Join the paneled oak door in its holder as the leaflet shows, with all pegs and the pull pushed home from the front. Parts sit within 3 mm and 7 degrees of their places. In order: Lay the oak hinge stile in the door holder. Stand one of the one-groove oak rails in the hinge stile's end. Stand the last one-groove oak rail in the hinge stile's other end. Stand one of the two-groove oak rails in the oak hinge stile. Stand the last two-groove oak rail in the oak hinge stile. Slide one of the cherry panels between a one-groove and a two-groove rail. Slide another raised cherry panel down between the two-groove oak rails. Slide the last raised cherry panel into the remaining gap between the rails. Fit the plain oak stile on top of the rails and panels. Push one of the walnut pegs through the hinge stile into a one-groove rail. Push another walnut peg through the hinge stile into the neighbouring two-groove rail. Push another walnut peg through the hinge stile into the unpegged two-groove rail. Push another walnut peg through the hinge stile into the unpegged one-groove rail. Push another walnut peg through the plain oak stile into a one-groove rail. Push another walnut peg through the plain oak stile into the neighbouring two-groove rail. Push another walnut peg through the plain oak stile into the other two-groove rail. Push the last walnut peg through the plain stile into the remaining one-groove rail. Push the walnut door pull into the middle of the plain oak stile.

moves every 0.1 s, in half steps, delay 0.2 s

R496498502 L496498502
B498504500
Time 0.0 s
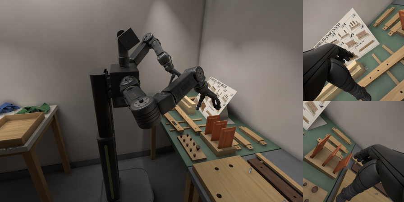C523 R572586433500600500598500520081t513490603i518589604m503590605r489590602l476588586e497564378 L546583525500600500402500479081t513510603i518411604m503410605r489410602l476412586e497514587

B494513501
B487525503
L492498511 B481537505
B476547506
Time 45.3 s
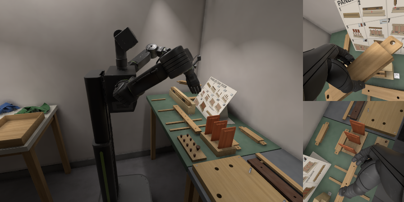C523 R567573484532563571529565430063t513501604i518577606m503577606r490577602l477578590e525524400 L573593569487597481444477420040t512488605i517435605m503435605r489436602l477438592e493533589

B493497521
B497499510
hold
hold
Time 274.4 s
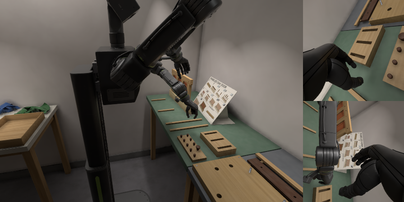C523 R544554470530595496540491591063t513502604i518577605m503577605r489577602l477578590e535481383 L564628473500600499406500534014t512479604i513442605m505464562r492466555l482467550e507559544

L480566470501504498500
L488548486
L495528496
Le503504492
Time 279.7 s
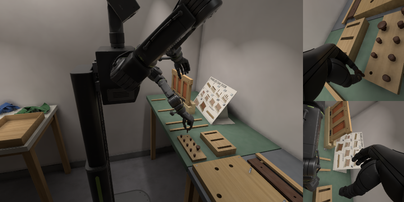C523 R544554470530595496540491591063t513502604i518577605m503577605r489577602l477578590e536481383 L560641473506600507409503542002t513472604i513452606m505462553r491465547l482465543e505567541

L496496576535528476500e477476535
L494496578536528475500e474476535
L494496578536526475500e471478536
L494496578535526473500e467482535
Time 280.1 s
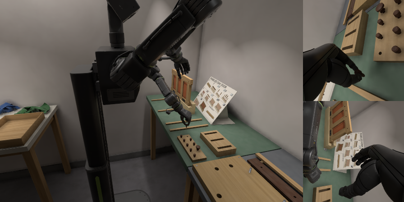C523 R544554470530595496540491591063t513502604i518577605m503577605r489577602l477578590e536481383 L560641486522595523417506556002t513472604i513452606m505462553r491465547l482465543e501563547

L496496579533526475500
L494498578533528475500
L493498580535528476500
L493498580536528475500
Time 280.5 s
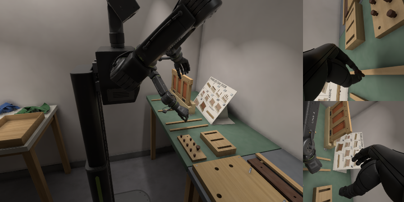C523 R544554470530595496540491591063t513502604i518577605m503577605r489577602l477578590e536481383 L560640499540585536428505569002t513472604i513451606m505462553r491465547l482465543e495560553

L495498581536526475500
L495498581535526473500
L495498581535526473500e456494522
L495498581535528473500
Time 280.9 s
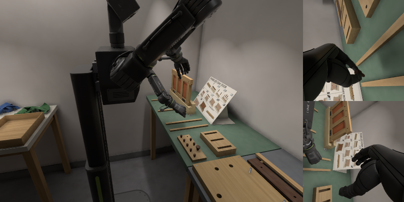C523 R544554470530595496540491591063t513502604i518577605m503577605r489577602l477578590e536481383 L560639513557570544439499580002t513472604i513451606m505462553r491465547l482465543e486559558

L495498581536528475500
L496498582536528475500
L496500582536526475500
L496498582535526473500
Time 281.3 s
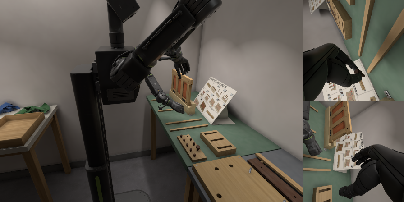C523 R544554470530595496540491591063t513502604i518577605m503577605r489577602l477578590e536481383 L560638527573551545452491587002t513472604i513451606m505462553r491465547l482465543e479559561

L495500581533526475500e477496508
L496498579533526475500
L497498578533526475500
L497498578535526476500
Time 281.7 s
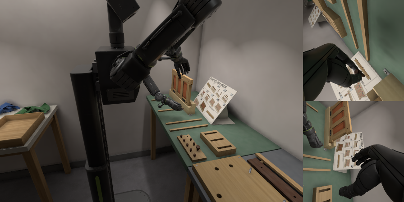C523 R544554470530595496540491591063t513502604i518577605m503577605r489577602l477578590e536481383 L560638540585531542463480591002t513472604i513451606m505462553r491465547l482465543e474558563

L498498580535526476500
L498498580535526476500
L507500575531524478500
L519504562526520482500
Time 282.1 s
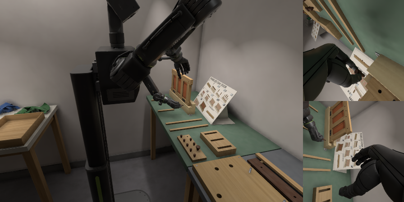C523 R544554470530595496540491591063t513502604i518577605m503577605r489577602l477578590e536481383 L561637554594511532473466590002t513472604i513451606m505462553r491465547l482465543e474559563

L531506543517512488500t502489496r500499500
L534506525509506494500
L527504510
hold
